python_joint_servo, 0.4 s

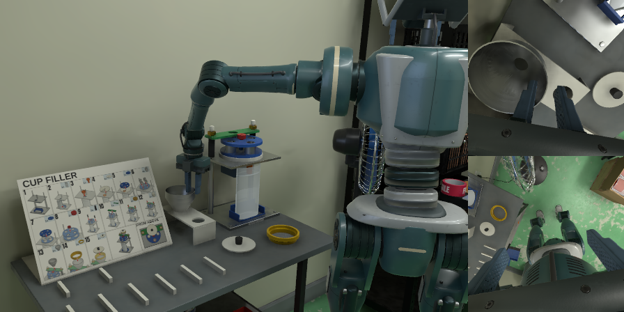R joints 144 17 -92 93 143 -100 81, 288 -12 674, 0 0 -100, 0 -100 0, 110. L joints 34 90 -80 72 108 -48 -42, 258 654 152, 0 0 -100, -27 -96 0, 26. Torso joints 495. Base. Camera -1196 254 705, 95 17 -27, 18 -98 3
right.servo_j([2.513, 0.292, -1.599, 1.628, 2.494, -1.743, 1.408])
right.gripper.move(0.110)
left.servo_j([0.601, 1.579, -1.392, 1.254, 1.885, -0.833, -0.726])
left.gripper.move(0.026)
torso.move(0.495)
base.move(0.000, 0.000, 0.000)

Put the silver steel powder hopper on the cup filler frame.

left.servo_j([0.579, 1.537, -1.405, 1.210, 1.899, -0.799, -0.737])
